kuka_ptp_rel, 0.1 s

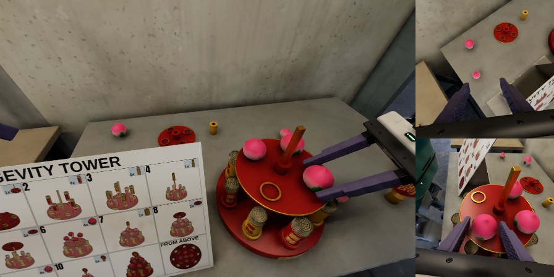R joints 46 89 -40 121 -51 70 -58, 352 -231 182, 6 69 -72, 100 -9 -1, 68. L joints 95 92 -58 118 -76 96 10, 390 397 290, 43 -15 -89, -34 -94 0, 71. Torso joints 318. Base. Head 0 44. Camera 152 0 490, 72 0 -69, 0 -100 0

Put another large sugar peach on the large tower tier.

R: GRIP(70.4)
